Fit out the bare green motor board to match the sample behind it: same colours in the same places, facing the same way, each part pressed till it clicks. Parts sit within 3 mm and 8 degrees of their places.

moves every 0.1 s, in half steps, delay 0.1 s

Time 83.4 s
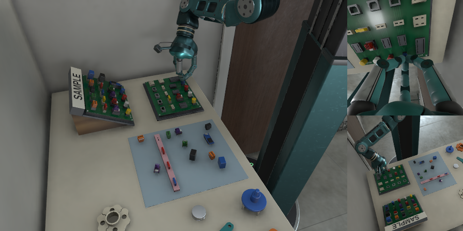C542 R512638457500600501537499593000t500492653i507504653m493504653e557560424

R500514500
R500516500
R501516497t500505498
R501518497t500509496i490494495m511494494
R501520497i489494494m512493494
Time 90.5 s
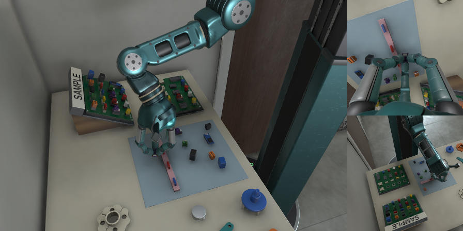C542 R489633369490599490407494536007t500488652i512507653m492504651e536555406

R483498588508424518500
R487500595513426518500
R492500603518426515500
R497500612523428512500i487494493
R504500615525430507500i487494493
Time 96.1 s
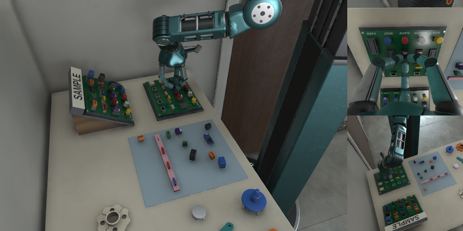C542 R504637444506600499477501403009t500488653i511506653m488507652e559560418

R503500501501500506500t500506500i495497500m505497500
R503500501501500506500t500505500i495497500m505497500
R503500501501500506500m505497500
R503506501t500505497i494496496m505497497
R500510500t500505497i494496496m505497497
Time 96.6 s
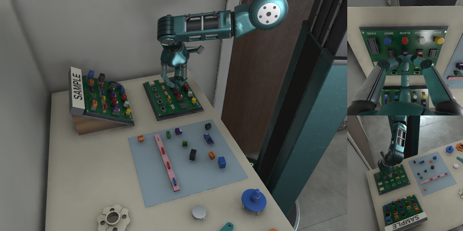C542 R505637445501600500477500403000t500493654i507504654m492504654e562560417

R500514500
R500516500t500507497i492495496m506496497
R503518501500500500500t500510496i489494494m509495495
R503520501t500520489i476486483m521488485
Rt500529481i466480470m531482473
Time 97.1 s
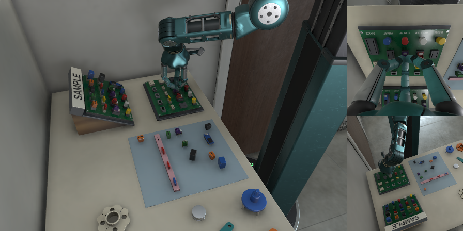C542 R504639445500600500477500403000t500494653i507504654m493504652e562560417

Rt500531478i463479466m534480469
Rm533481470
hold
R500518500i464479467
R496500489500494500500t500524483i470482474m526485477
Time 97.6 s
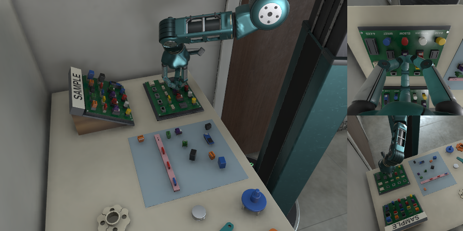C542 R504639445500600501477501403000t500494653i507504653m495503651e562560417

R491476473499484498500t500508493i487492490m510494492
R479468438497468499500t500494498i504502498m494503500
R469474405498452501500t500491500i508505500m491505501
R472492387500444500500
R473498384500442500500
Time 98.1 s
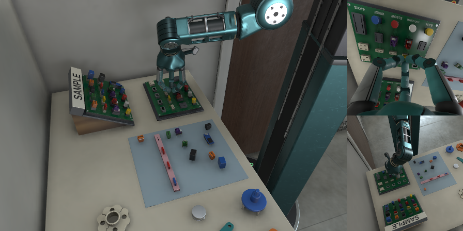C542 R499634428500600501508501400011t500486653i512507652m488507652e564560417

R477500387498442501500
R480500387497442499500
R486502386497444499500
R493502382497446499500
R501500380497446499500
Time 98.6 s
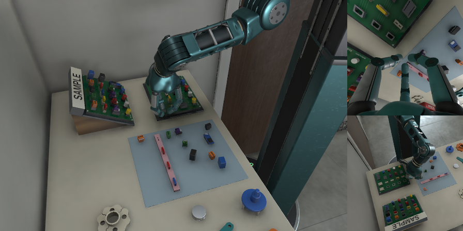C542 R495634399500600501554501416015t500484653i514508653m486508652e560560416

R506500381497448499500
R512500383497450499500
R517500384497450499500
R522500384497450499500
R527500386498452501500
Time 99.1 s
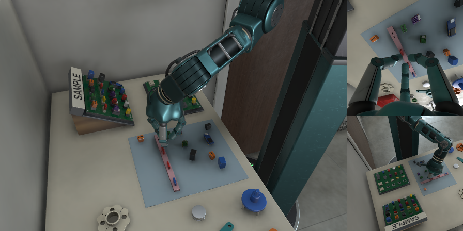C542 R499634369500600501585500448015t500484653i514508653m486508652e555559408

R529500389498456501500
R530502395499460498500
R526508416499468498500
R517514442497478499500
R509514472497488499500
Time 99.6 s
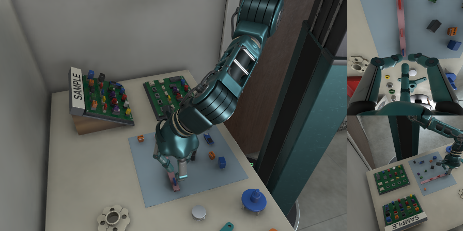C542 R505636346500600501597500477015t500484653i514508653m486508652e552557397

R503510489
hold
R500502500
hold
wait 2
R493516504
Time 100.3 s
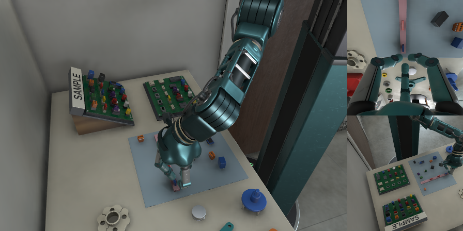C542 R506637344500600500598500479015t500484653i514508653m486508652e551557396

R488532507500498500500
R490536506
R497530502
R499524498
R502520499
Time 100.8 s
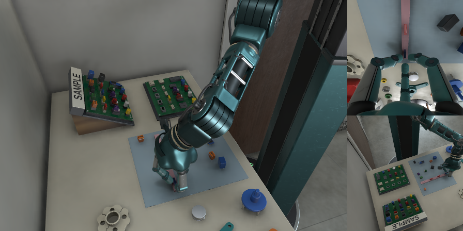C542 R504644345500600500598500480015t500484653i514508653m486508652e549556393

R501512502
hold
hold
Rt500504500i497498500m502499500
Rt500506500i495497500m504498500
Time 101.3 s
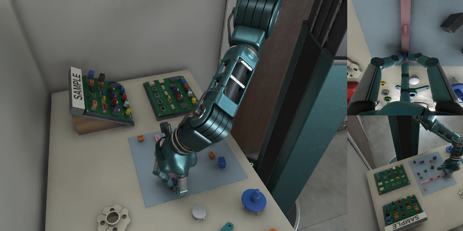C542 R504646345500600500598500480014t500485653i514508653m486508652e549555392

Rt500506500m504498500
Rt500506499i495497499m505497500
Rt500501499i499499499m505497500
Rm505497500
Rm505497500
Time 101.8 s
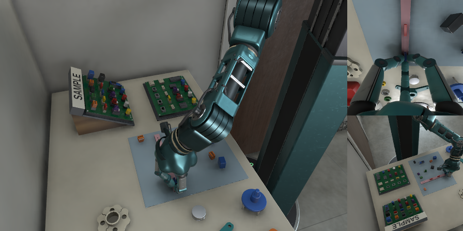C542 R504646345500600500598500480005t500489653i511507653m493504653e549555392

Rt500506498i493496497m503498498
Rt500509496i489494494m506496495
Rt500511495i486492492m509495492
R499500498m508495494
Rt500508496i488493493m505497496
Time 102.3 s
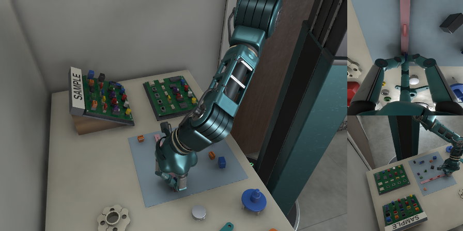C542 R504646346500600500598500480000t500492652i510506653m496502651e549555392

Rt500506497i490494495m503498498
Rm504498498
Rt500507497i488493494m505497497
R499494498t500510495i484491490m509495494
R498468504500504500500t500518490i475486482m518490487
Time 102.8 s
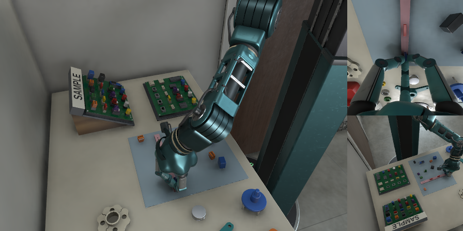C542 R504646345500600500598500480000t500492652i510506653m496503651e549555392

R497442515498512501500t500520488i474486481m520489485
R494438542498534504500t500518489i477487483m516491488
R488450569498556504500t500519488i474486481m518490487
R486472584495572503500t500521486i472484478m520489484
R485490587493574504500t500522485i470484476m521488482
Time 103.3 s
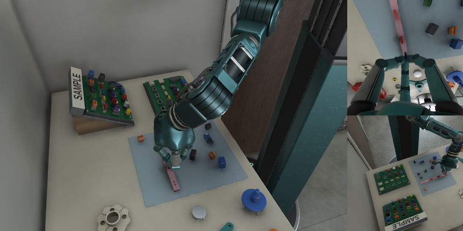C542 R502633357497600497585501447000t500493652i509505652m497502650e553558403

R485500587491574505500m521489483
R486502584491574505500m521489483
R487502583490574506500
R487500583489574509500m520489484
R489500582487572510500
